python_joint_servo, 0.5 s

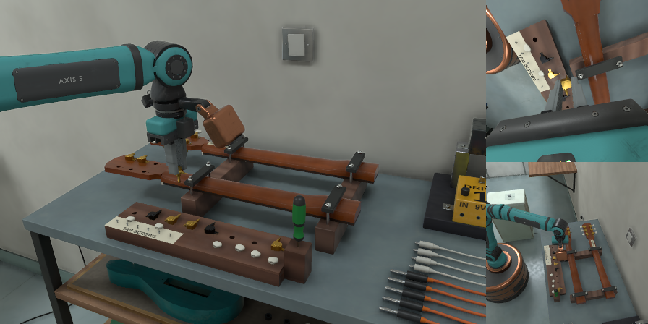R joints 30 10 83 0 87 70, 671 -354 143, -1 0 -100, 99 -17 -1, 18. Base. Camera -72 -845 555, 83 37 -42, 39 -92 -4
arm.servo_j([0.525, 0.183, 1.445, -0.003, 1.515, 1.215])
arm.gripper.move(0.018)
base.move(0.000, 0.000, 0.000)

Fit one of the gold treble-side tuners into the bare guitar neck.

arm.servo_j([0.452, 0.168, 1.454, -0.002, 1.523, 1.693])
arm.gripper.move(0.000)
